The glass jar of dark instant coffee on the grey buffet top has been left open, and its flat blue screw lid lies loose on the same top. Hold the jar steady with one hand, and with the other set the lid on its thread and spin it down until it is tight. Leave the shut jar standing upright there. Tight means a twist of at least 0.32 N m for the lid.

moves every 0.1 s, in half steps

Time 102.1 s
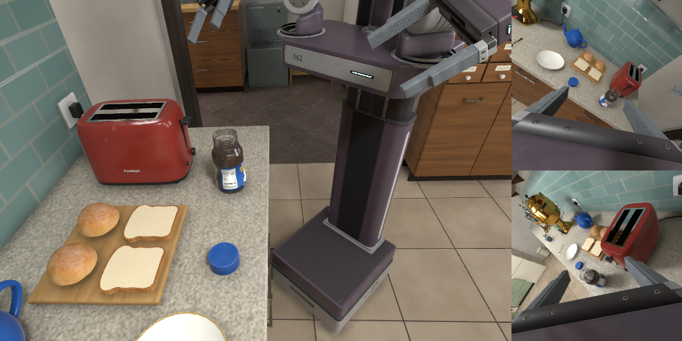C538 R459554464469558424433543560110e521467505 L546546371416555501481469593110e595469419

hold
R498502498500496500500 L490510496500500498500
R497506495500490498500 L475526490499502496500
R495518491499482496500 L456546483497504491500
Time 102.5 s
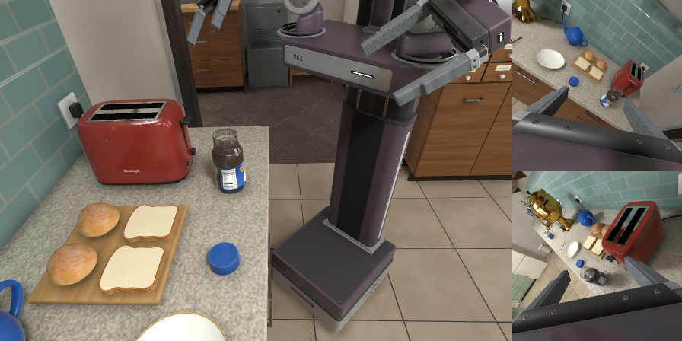C538 R459555464474558423430544557110e518468506 L543550370418557502481470593110e594469417

R496528487497474495500 L441562476496506487500
R499542482496470499500 L431572473494506485500
R506556475493468503500 L430576471494506485500
R517566466493472507500 L431578473494504485500
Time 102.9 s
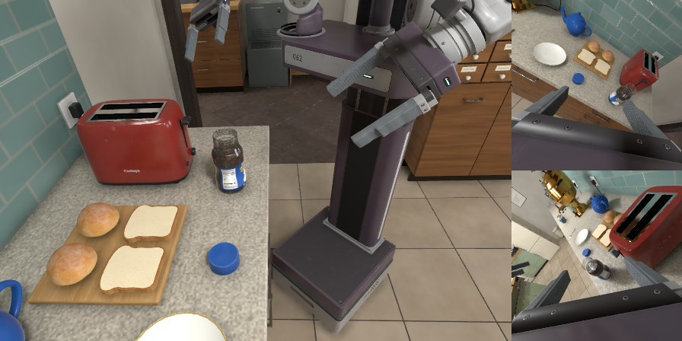C538 R460565459492555417420546538110e500473509 L528566364424565504483474595110e588473405

R526572462492476511500 L431578473492504485500
R533576459492480515500 L431578475492504485500
R537576459491484517500 L433578475492504487500
R539576460493486519500 L433580477492502487500
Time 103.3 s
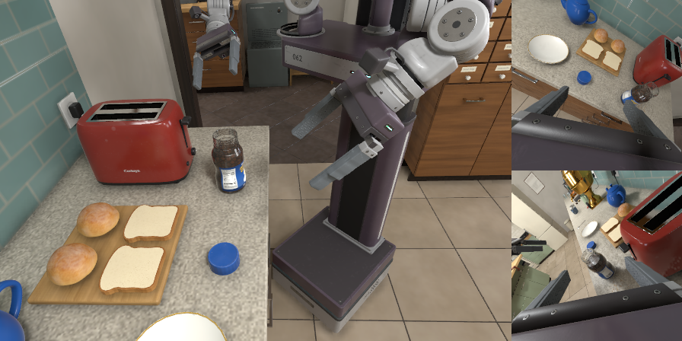C538 R466582450498548413411539523110e481484509 L513583359432573504484481597110e577482394

R537576461495488519500 L433580477490502486500
R533578459495488521500 L432578479490504486500
R527578456494490523500 L432578479490502488500
R520576452494492523500 L432580481490502488500
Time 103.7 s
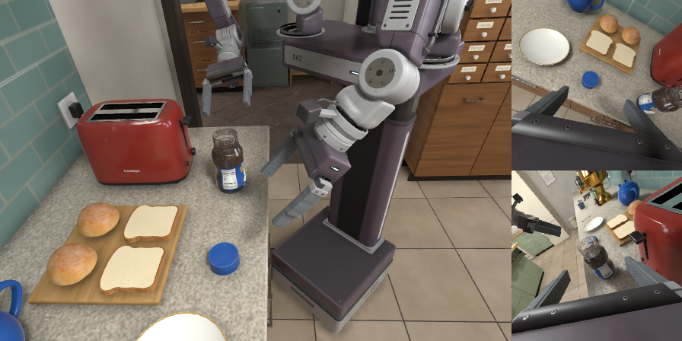C538 R473599440498544410404525514110e465503502 L499601354440580501485488598110e563494387

R514574450496492526500 L434580481489502490500
R506568446496496528500 L436578482487502492500
R502560448498498528500 L440574484487500492500
R499544457498500524500 L449560488489500494500
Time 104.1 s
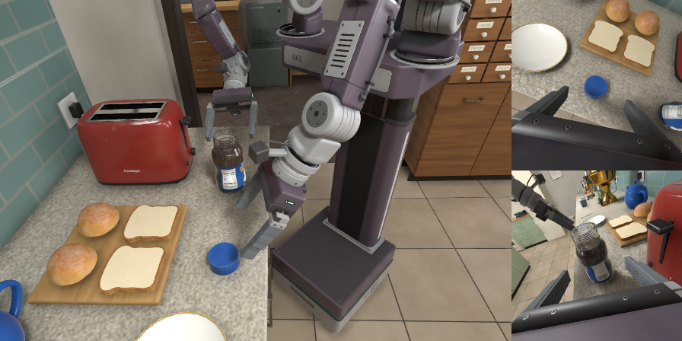C538 R474614429494541409401507510110e459523488 L485618351446584495486497599110e550509385

R497526469499502518500 L463542490492500497500
R499510484500502510500 L481524495494500499500
R501502494
R500498500500500502500 L500498500
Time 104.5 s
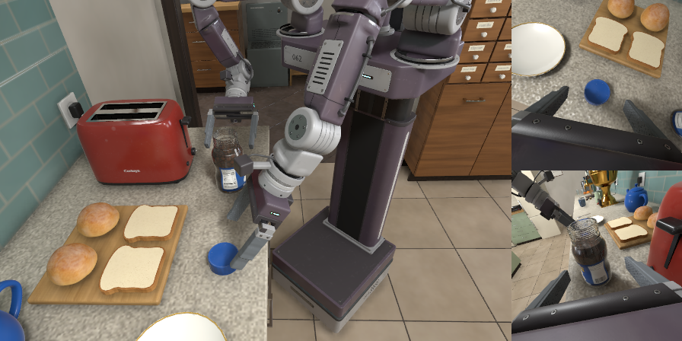C538 R473616426490541409401500511110e460528481 L481622350447584493487500599110e546516385

hold
hold
R502498500
hold
R504496499 L504498501
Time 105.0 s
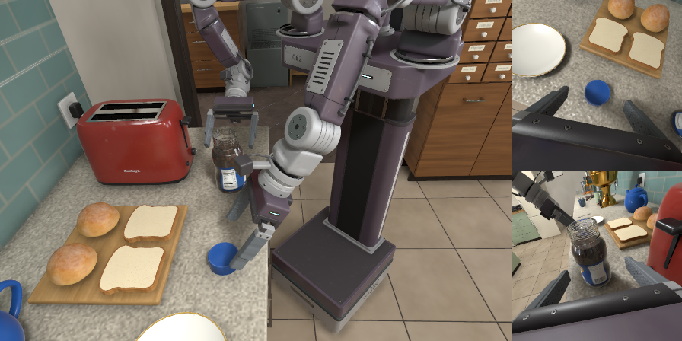C538 R473616426490541409401500511110e460528481 L481622350447584493487500599110e546516385

hold
hold
hold
R506502485 L496510501
R510506465 L491524503500500500489
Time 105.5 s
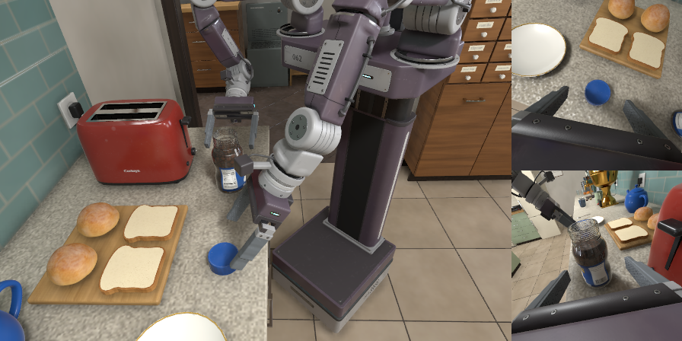C538 R474616424490541409401500511110e461528479 L481623350447584493487500599110e545517385

R507516444 L486536502
R503524432 L480542499500500500480
R499526431 L478542499
R495524441500500500489 L480536499
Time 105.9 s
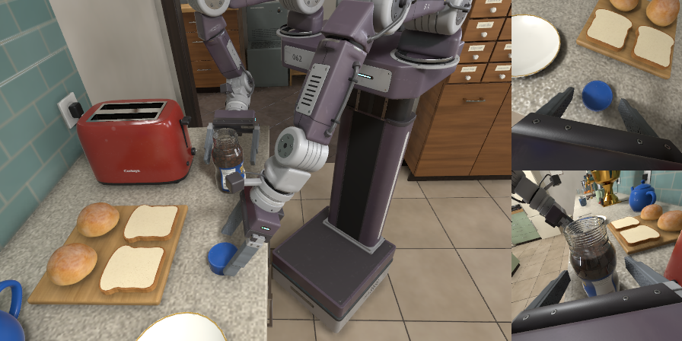C538 R474621411490541409401500511110e468532465 L476632350447585493487500599090e542526385

R495518457 L484526499
R498514471 L489516502
R500506486 L496508501
L500502500500500500497
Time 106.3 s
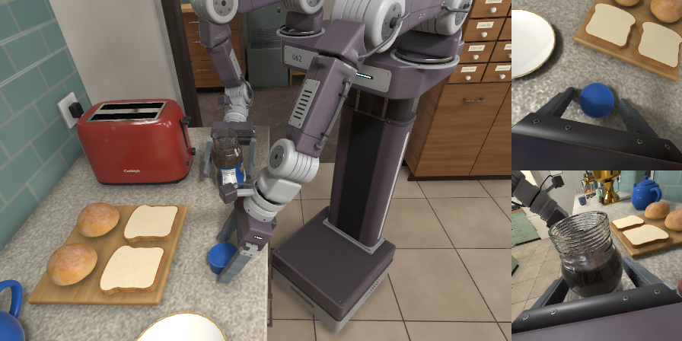C538 R473624403490541409401500511099e472534459 L474636350447585493487500599090e541532385

hold
R502498502500502500460
R502498502500502500460 L502498502500498500460
R502498502500500500460 L502498502500498500460
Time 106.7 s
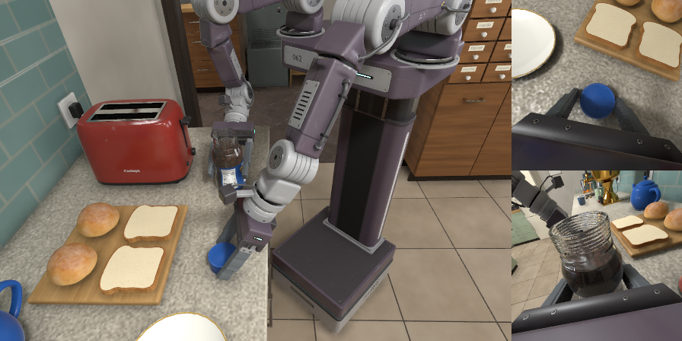C538 R473624403490541409401500511077e472534459 L474636349447585493486500599064e541532385

R502498502500500500490 L502496502500500502460
R500498500500500500490 L504494503500502502490
R500498500500500500490 L505478507500502500490
L506460513500502500490
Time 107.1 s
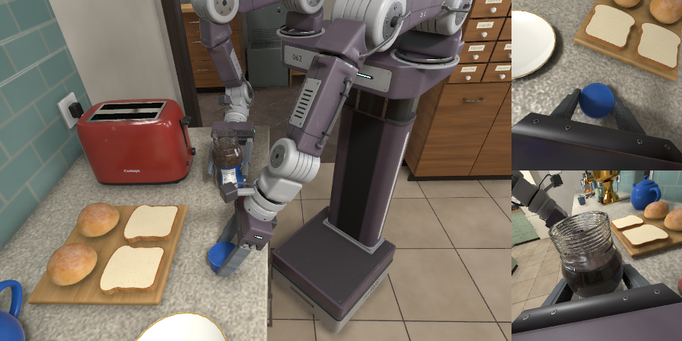C538 R473624403490541409401500511077e472534459 L474635350447584493487500599064e541530385

L509442530500508500500
L515432549500516500500
R502498502 L520428564500520498500
L525430573500520498500
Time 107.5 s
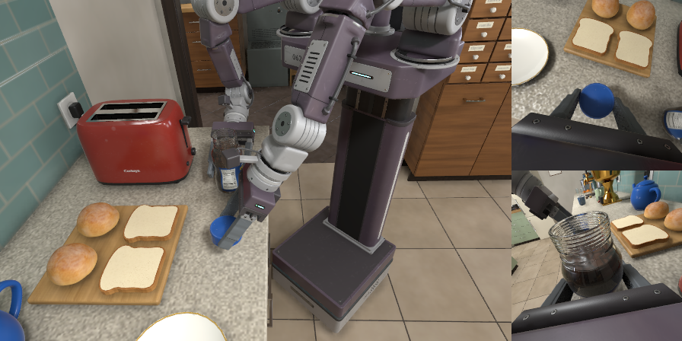C538 R473624403490541409401500511077e472534459 L476621358446584497496501600064e543515389

L526434577502518500500
L526436577502518500500
L526436579502520500500
L526436579502520498500
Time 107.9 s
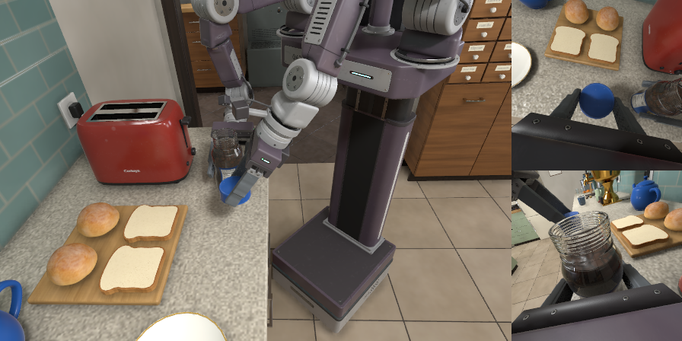C538 R473624403490541409401500511077e472534459 L481607374446584504509501600064e547499396

L524438581502518498500
L521442582500518500500
L520448580500518500500
L514458575502516498500
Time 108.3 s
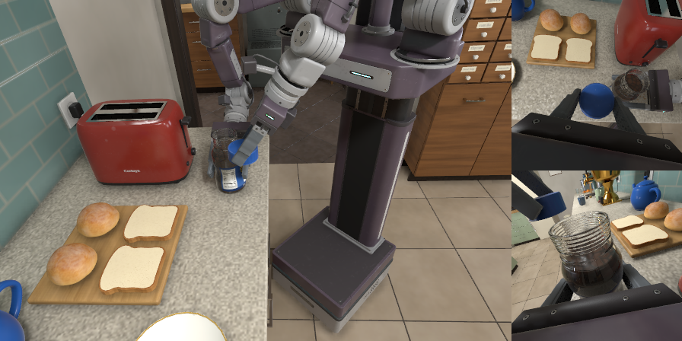C538 R473624403490541409401500511077e472534459 L486595390447584510521501598064e553486406

L511470560502510498500
L508482542
L504492523
hold
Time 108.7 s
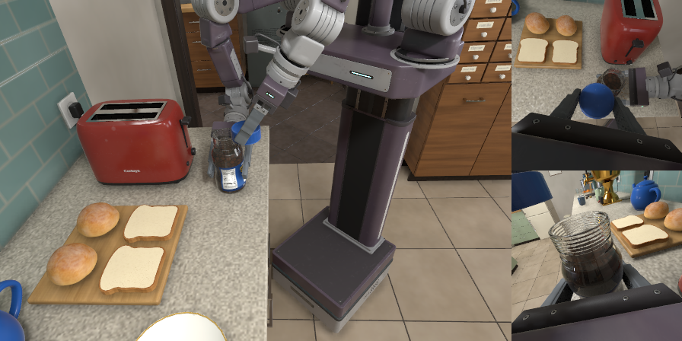C538 R473624404490541409401500511077e472534459 L487591399448585513525500597064e555482411

hold
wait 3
R502498502
hold
hold
